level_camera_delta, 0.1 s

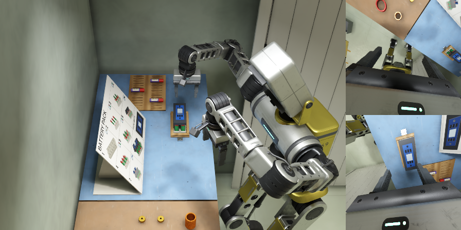R 63 1297 1450, -1 100 0, -100 -1 0, 70. L 141 1151 1011, 0 100 0, -36 0 93, 110. Base. Camera 1484, 0 70 71, 100 0 0

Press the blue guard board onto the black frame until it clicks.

done
